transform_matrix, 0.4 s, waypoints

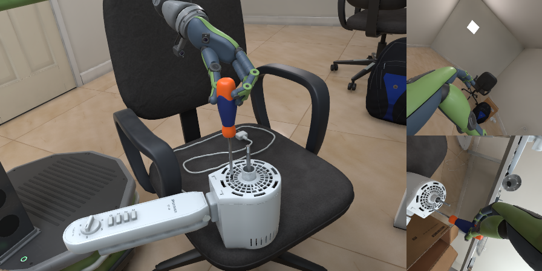R 1 -723 769, -88 -32 -36, 40 -90 -19, 22, tips 27 46 146, 24 87 145, 6 80 146. L 533 -87 1014, 38 -88 -27, -92 -36 -12, 118, tips 15 27 141, 23 -110 144, 6 -110 144. Camera -432 -980 987, 72 47 -52, 50 -86 -10
right matrix: 0.265 0.402 -0.876 0.001 0.312 -0.896 -0.317 -0.723 -0.912 -0.190 -0.363 0.769; gripper: 0.022; thumb: 0.027 0.046 0.146; index: 0.024 0.087 0.145; middle: 0.006 0.080 0.146
left matrix: -0.005 -0.924 0.381 0.533 -0.295 -0.363 -0.884 -0.087 0.956 -0.117 -0.271 1.014; gripper: 0.118; thumb: 0.015 0.027 0.141; index: 0.023 -0.110 0.144; middle: 0.006 -0.110 0.144

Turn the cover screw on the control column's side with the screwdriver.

right matrix: 0.258 0.415 -0.873 0.000 0.316 -0.890 -0.330 -0.722 -0.913 -0.190 -0.361 0.763; gripper: 0.008; thumb: 0.028 0.086 0.131; index: 0.023 0.063 0.142; middle: 0.006 0.063 0.142
left matrix: -0.006 -0.924 0.383 0.533 -0.294 -0.364 -0.884 -0.087 0.956 -0.118 -0.269 1.014
